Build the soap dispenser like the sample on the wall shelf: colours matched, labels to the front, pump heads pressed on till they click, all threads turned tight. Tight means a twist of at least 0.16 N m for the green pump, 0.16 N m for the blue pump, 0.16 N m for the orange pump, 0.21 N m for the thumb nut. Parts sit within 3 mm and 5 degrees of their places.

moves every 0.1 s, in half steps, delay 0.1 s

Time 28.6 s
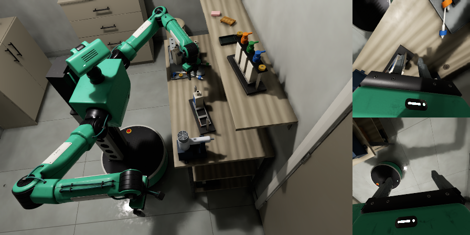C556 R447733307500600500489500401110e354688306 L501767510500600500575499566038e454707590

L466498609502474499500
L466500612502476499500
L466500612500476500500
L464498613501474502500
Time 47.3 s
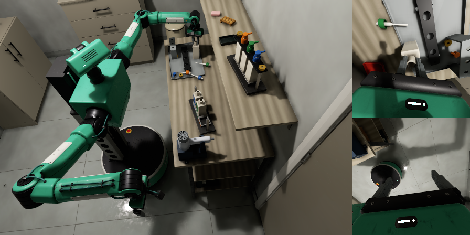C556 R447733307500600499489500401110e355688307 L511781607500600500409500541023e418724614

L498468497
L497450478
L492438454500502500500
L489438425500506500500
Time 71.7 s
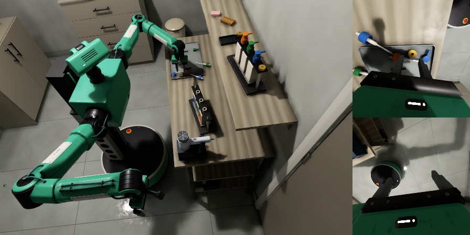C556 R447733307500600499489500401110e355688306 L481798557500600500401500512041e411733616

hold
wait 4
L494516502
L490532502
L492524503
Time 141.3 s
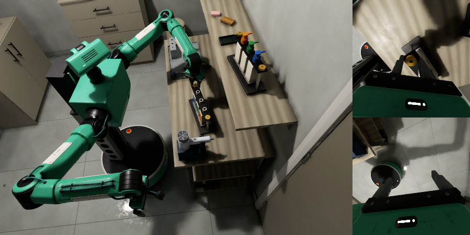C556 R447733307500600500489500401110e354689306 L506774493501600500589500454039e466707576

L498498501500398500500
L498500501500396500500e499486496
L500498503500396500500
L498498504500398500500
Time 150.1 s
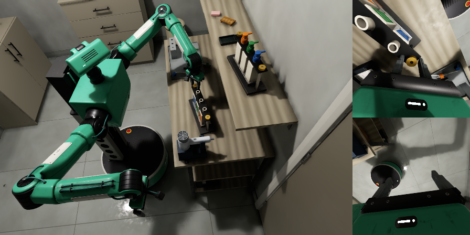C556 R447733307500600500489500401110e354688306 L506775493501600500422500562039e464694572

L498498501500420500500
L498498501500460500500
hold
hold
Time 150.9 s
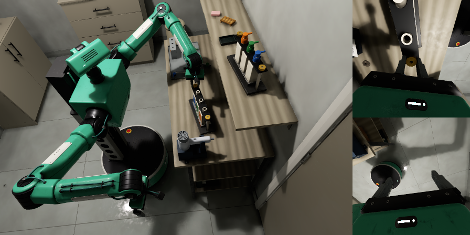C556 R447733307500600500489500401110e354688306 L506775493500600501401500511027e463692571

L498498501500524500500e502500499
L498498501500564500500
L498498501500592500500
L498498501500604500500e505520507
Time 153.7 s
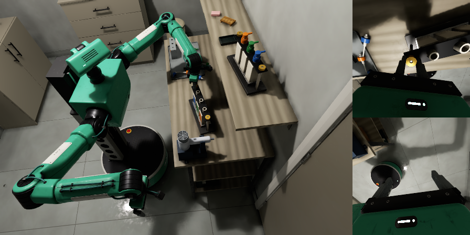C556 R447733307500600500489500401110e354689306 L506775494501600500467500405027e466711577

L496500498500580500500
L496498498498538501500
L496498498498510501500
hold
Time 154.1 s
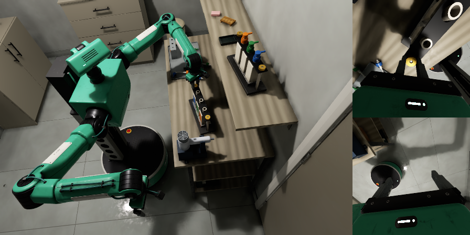C556 R447733307500600499489500401110e354689306 L506775494501600500423501437027e467713577

hold
L496498498500498500512
hold
hold
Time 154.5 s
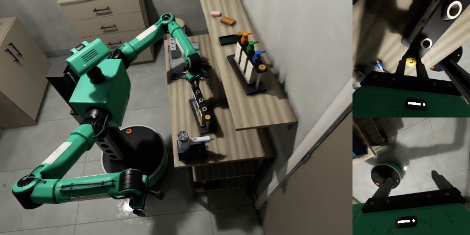C556 R447733307500600499489500401110e354689306 L506775494500600500422501438031e467713577

L500500503
L500500503500476500500
L500500503500434500500e500492497
L498498501500406500500
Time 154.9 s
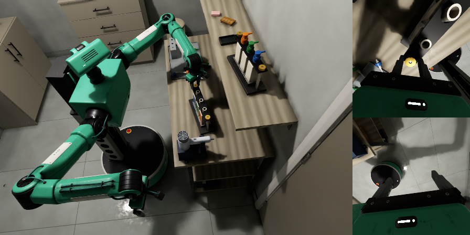C556 R447733307500600500489500401110e354689306 L506775493500600500423501436039e467713577

L498498501500398500500
L498498504500396500500e499490498
L498498504500396500500
L498498501499398498500
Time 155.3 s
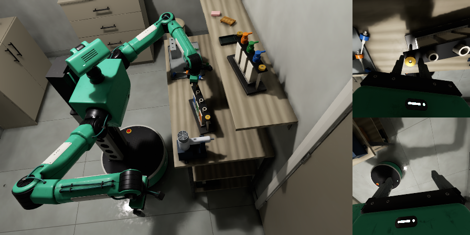C556 R447733307500600500489500401110e354688306 L506775493500600500492500400039e467710577

L498500501499398498500e499488496
L500498503500398500500
L498498501500398500500
L498498501500396500500e499488496
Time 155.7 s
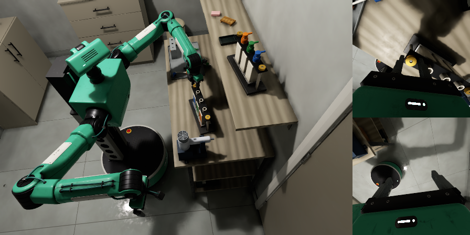C556 R447733307500600500489500401110e354688306 L506775493501600500564500423039e466708576

L498500504500398500500
L498498504500398500500
L498498501500396500500e499488496
L498498501500396500500
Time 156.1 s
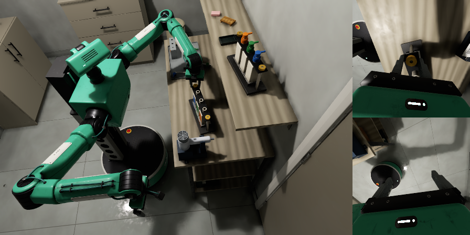C556 R447733307500600500489500401110e354689306 L506775493500600500600500491039e466706576

L498498501500396500500
L497500502500398500500e498484494
L500500503502398499500
L498498501502398499500
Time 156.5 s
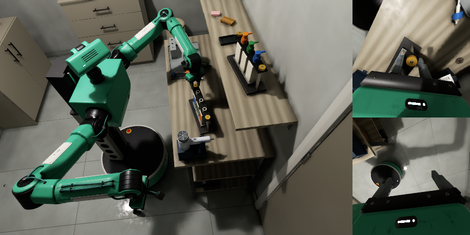C556 R447733307500600500489500401110e354689306 L506775493500600500576500565039e465703575

L498498501499398498500
L498498504499398498500e498484494
L498498504500398500500
L498498501500398500500
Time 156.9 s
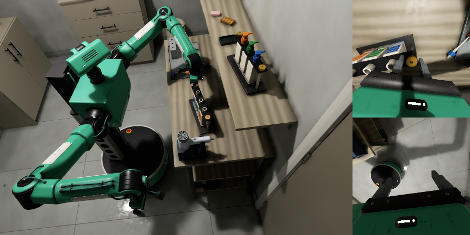C556 R447733307500600500489500401110e354689306 L506775493501600500518500598039e465699574

L498498501500396500500e499482491
L498498501500396500500
L500498503500396500500
L498498504500398500500
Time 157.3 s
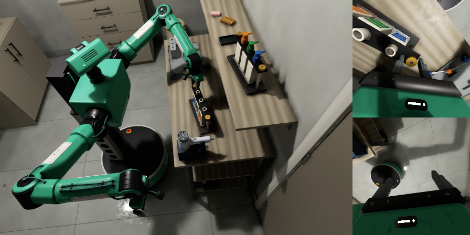C556 R447733307500600500489500401110e354688306 L506775493500600500435500576039e464695573

L498500504500398500500e496478488
L498498501500420500500
L498498501500462500500
L498498501500490500500
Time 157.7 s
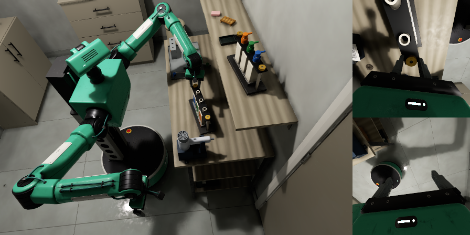C556 R447733307500600500489500401110e354689306 L506775493500600500401500515039e463691571

hold
L500498503500500500486
hold
L497500502
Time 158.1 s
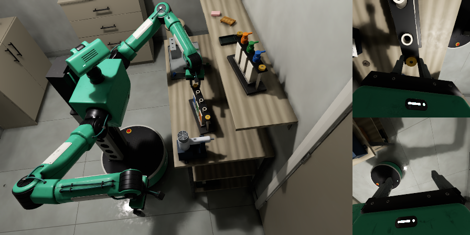C556 R447733307500600500489500401110e354689306 L506775493500600500401500511039e463691571

hold
L498500501500524500500
L498500501500566500500
L498500501500594500500
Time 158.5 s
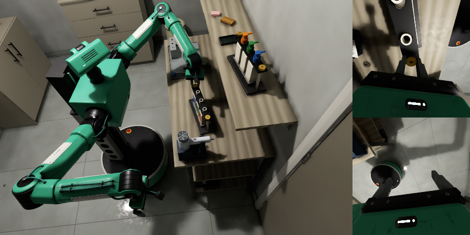C556 R447733307500600500489500401110e354689306 L506775493500600501402500518027e463692571

L498500501500602500500e506520505
L498500501498604501500
L498500501498602501500e505518507
L498500501499604498497
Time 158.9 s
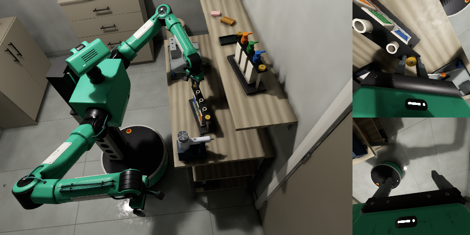C556 R447733307500600500489500401110e354689306 L506775493500600501440500580027e464696573

L498500501499604498500
L498500501498604501500e504516502
L497500500498604501500
L497500500500604500500
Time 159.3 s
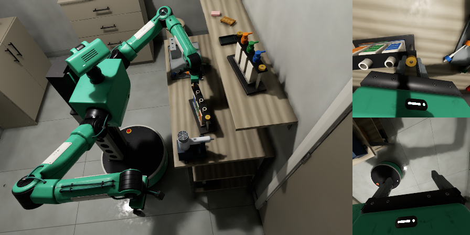C556 R447733307500600500489500401110e354689306 L506775493500600500514500599027e465700574

L497500500500604500500
L497500500498602501500e504514502
L497500500498604501500
L497500500498604501500
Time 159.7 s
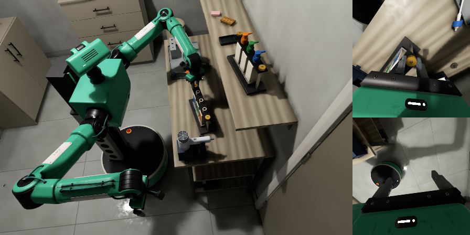C556 R447733307500600500489500401110e354689306 L506775494501600501580499560027e465703575

L497500500498604501500e502512503
L497500500498602501500
L497500500500604500500
L496500498498602501500e504512499
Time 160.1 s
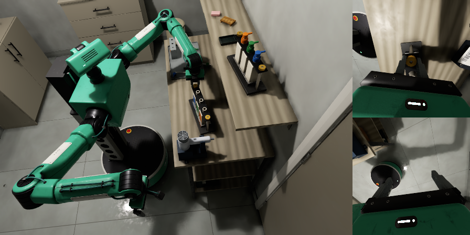C556 R447733307500600500489500401110e354689306 L506775494501600501599499486027e466706576

L496500498498602501500
L496500498498604501500
L496500498498604501500e505512497
L496500498498604501500
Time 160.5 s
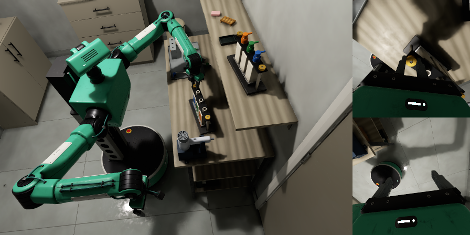C556 R447733307500600500489500401110e354688306 L506775494501600500568500426027e466709577

L496500498500604500500
L496500498500602500500e505510497
L496500498498602501500
L496500498498604501500
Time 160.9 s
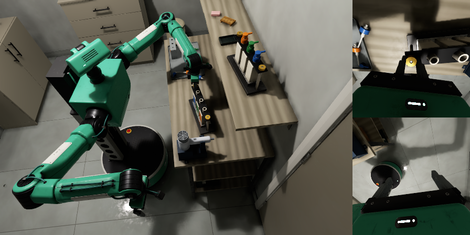C556 R447733307500600500489500401110e354689306 L506775494501600501486501401027e466711577

L496500498498604501500e503508498
L496500498498580501500
L496500498500538500500
L497500500500510500500
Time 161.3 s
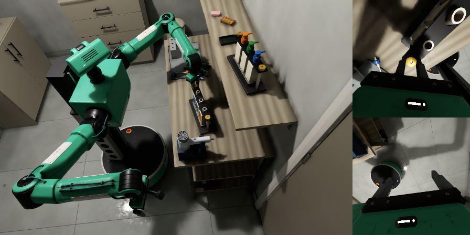C556 R447733307500600500489500401110e354689306 L506775494501600500425501434027e467712577

hold
hold
L496500498498498501512
hold
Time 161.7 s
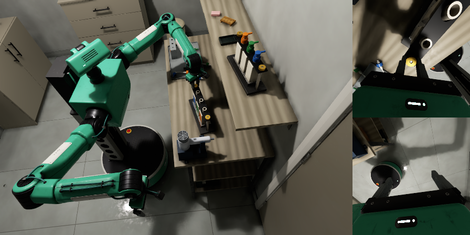C556 R447733307500600500489500401110e354689306 L506775494501600501422501438027e467712577

hold
L500498503500500500500
L498498504500476500500
L498498504500434500500
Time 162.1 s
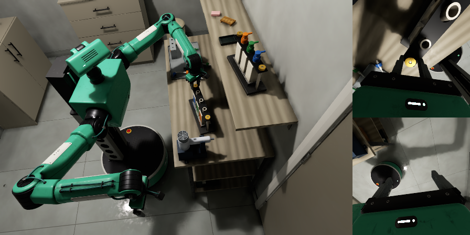C556 R447733307500600500489500401110e354689306 L506775493501600500423501436039e467713577

L498498501500406500500e500490497
L498498501500400500500
L498498501500396500500
L500500503500398500500e499490498
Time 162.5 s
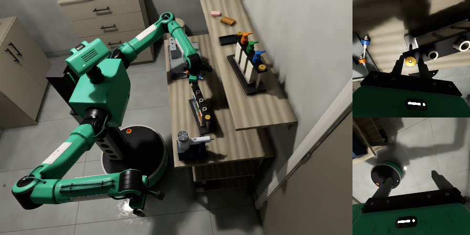C556 R447733307500600500489500401110e354688306 L506775493500600500481500402039e467711577

L500500503500396500500
L498498501500398500500
L497498502500396500500e499488496
L497498502499398498500
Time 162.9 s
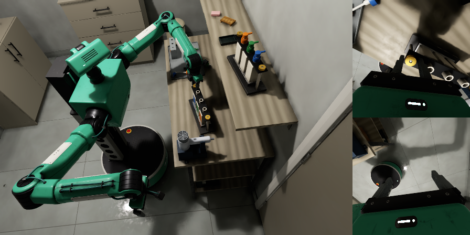C556 R447733307500600500489500401110e354688306 L506775493500600500557500418039e466709576

L498498501499398498500
L500500503500398500500e499488496
L500500503500398500500
L498498501500398500500
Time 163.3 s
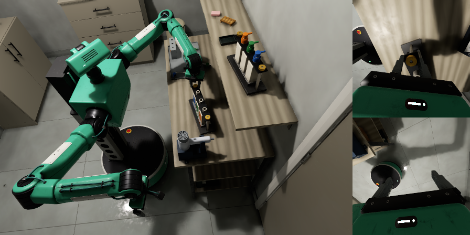C556 R447733307500600500489500401110e354689306 L506775493501600500598499482039e466706576

L498498501500396500500
L498498501500398500500e500484493
L497498502500396500500
L498498504500396500500
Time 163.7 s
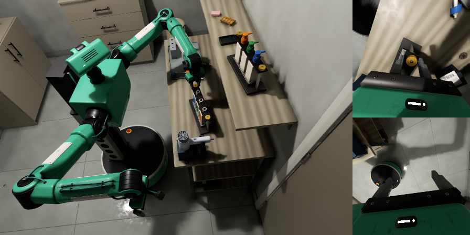C556 R447733307500600500489500401110e354689306 L506775493500600500582500557039e466704575

L500498503500396500500e500486493
L500500503500396500500
L498498501502398499500
L497498502502398499500e499482491
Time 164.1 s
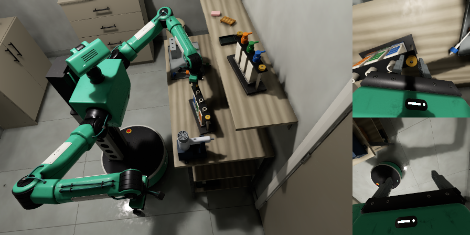C556 R447733307500600500489500401110e354688306 L506775493500600500517500598039e465701574

L498498501500398500500
L498498501500396500500
L498498504500422500500
L498500504500462500500
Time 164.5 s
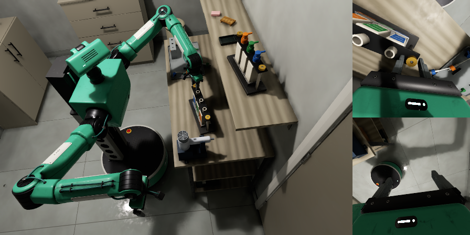C556 R447733307500600500489500401110e354689306 L506775493500600500445500584039e464697573

hold
hold
L498498501499500498494
hold
